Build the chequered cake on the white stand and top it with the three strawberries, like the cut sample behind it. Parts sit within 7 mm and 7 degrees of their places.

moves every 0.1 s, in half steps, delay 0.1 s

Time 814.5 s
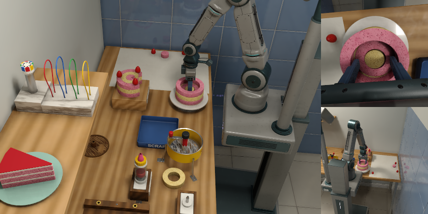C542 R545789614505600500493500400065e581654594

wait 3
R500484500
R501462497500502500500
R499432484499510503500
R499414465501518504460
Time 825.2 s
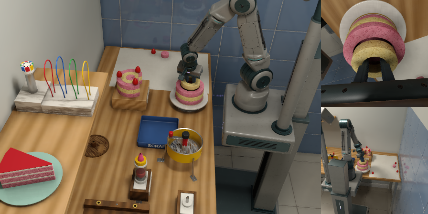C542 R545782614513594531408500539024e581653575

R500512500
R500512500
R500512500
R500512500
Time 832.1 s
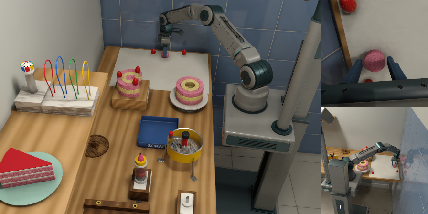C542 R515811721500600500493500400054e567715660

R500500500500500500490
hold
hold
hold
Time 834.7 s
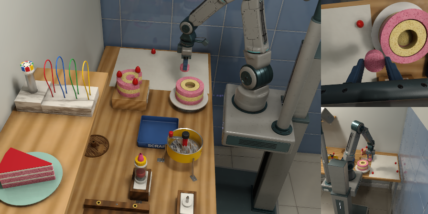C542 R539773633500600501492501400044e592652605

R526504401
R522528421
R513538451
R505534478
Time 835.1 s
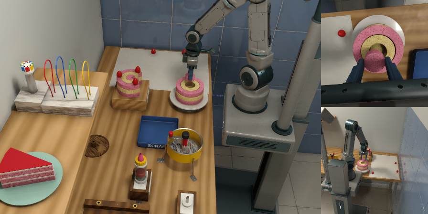C542 R544775615500600501492501400044e597649593

R501520494
hold
hold
hold
R498502501
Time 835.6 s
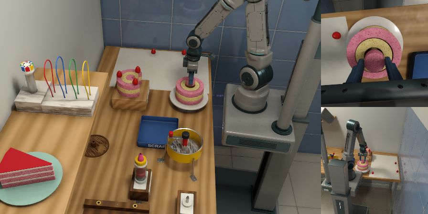C542 R545778613500600500492500400044e595650595

R499506503
R501510504
R502512503
R500512500
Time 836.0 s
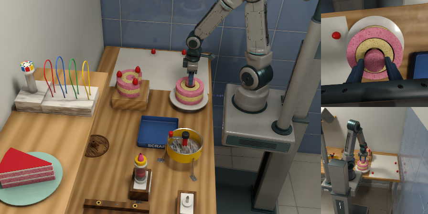C542 R545780614500600500492500400044e594650596

R499512498
R499512498
R500512500
R501512502
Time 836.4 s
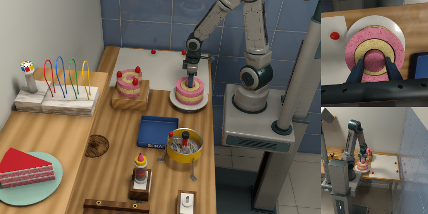C542 R545782614500600500492500400044e592651598

R501512502
R500512500
R502508499
R500504500500500500508
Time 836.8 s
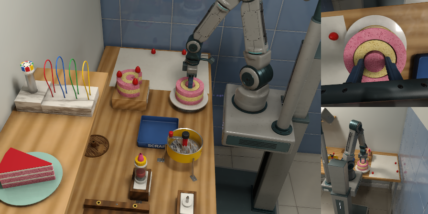C542 R545785614500600500492500400044e590652600

R500500500
hold
hold
hold
hold
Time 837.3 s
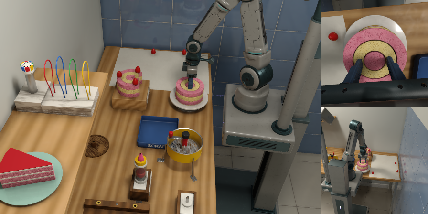C542 R545785614500600500492500400052e590652600

R499482503500502500500
R499464510500508500484
R499448539499518503500
R500448572499528503500
R498468599499536503500
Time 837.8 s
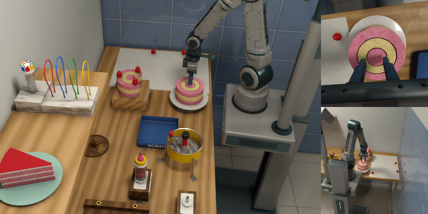C542 R545779616499600500487500401036e594650596

R498496609502540503500e494512549
R498516609502542503500
R498522606502542503500
R498524599502542503500
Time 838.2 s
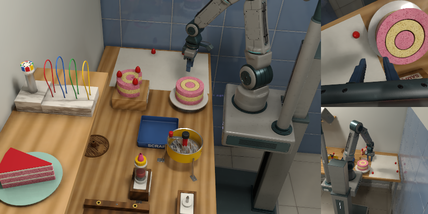C542 R544776637497600501461500408036e595652604

R498526595502540503500
R498526592502540503500
R499526589504542502500
R498524588504542502500
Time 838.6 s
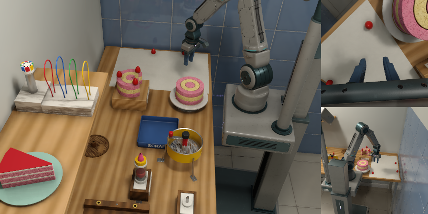C542 R544781657496600503436499423036e590657616

R498524588505542504500
R500524591505542504500
R500526591504540502500
R498526592504540502500
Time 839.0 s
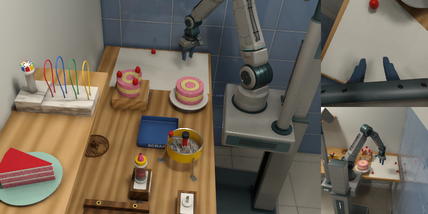C542 R544786675495600507417500445036e585663625

R498526592504542502500
R500526595506542501500
R500526598506542501500
R499530604504540499500
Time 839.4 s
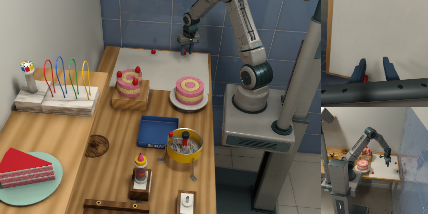C542 R544792694497599510404500471036e579671635

R499532608503540501500e478566558
R500536610503538501500
R503536606506534501500
R501536581504522499500
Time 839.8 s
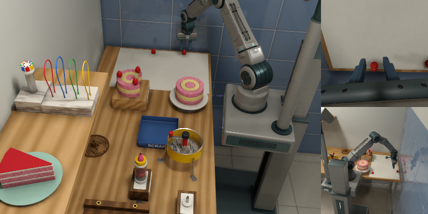C542 R544798715500599513400500499036e574684646

R499530553503512501500
R500518526
R499506510
hold
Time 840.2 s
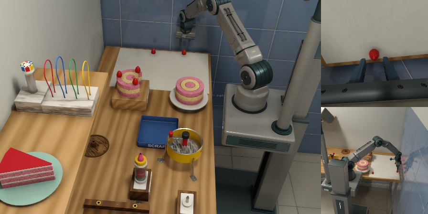C542 R544804728501599514401500510036e572695653

hold
hold
R502502499
R500506500
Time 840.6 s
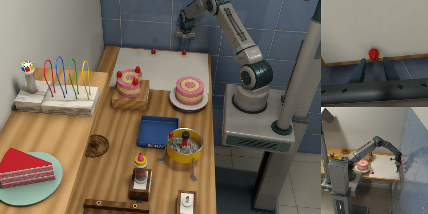C542 R544804728501599515400500510036e572695653

R501512502
R501512502
R501512502
R498512501
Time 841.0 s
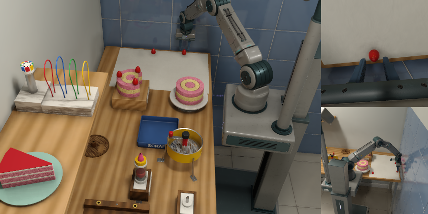C542 R544806728501599515400500510036e571696654

R498512501
R500512500
R501512502
R501512502
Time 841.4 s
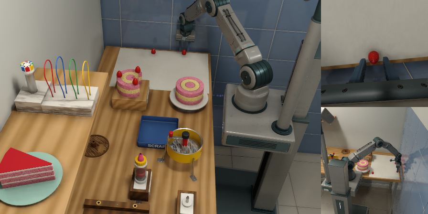C542 R544809728501599515400500510036e571698654

R501512502
R500512500
R500512500
R498512501
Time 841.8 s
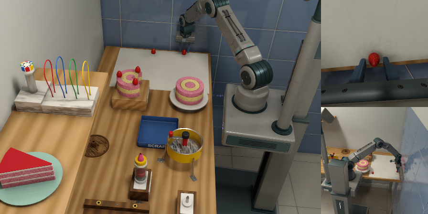C542 R544811729501599515400500510036e571700655

R500512500
R500512500
R501512502
R501510502
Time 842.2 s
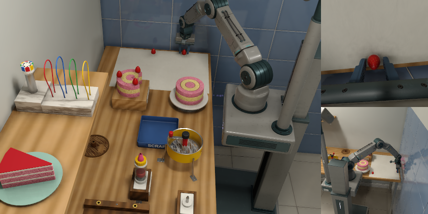C542 R544814729501599515400500510036e570701656

R500504500
hold
R500498500500502500491
hold
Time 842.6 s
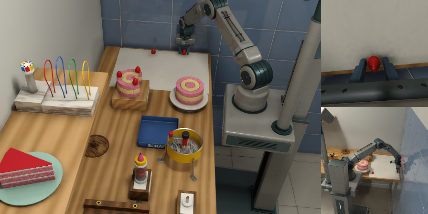C542 R544815729501599515400500510036e570702656

R500500500
hold
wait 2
R499484496
R498464487500498500500
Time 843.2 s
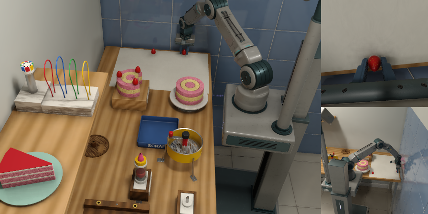C542 R544814729501599515401500511028e570702656

R497444459
R497438426
R495440401500498500500
R494448389
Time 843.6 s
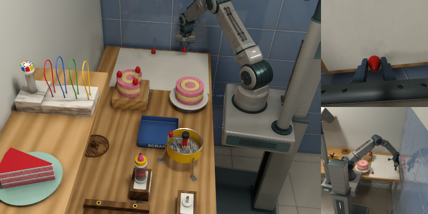C542 R543804719501599515400500509028e571692650

R495458386499498498500
R494462385499498498500
R494464382500496500500
R494464382e513440425
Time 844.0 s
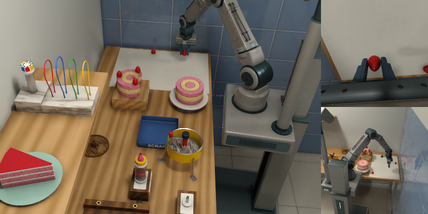C542 R542795696501599515400500508028e570676635

R495466383499498498500
R494466385499496498500
R494466385
R494466382
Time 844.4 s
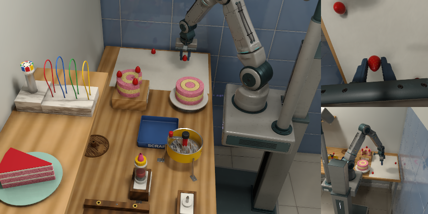C542 R541788672501599516400500505028e573664619

R495466383497498499500
R492466383497496499500
R494466385500496500500
R495466383
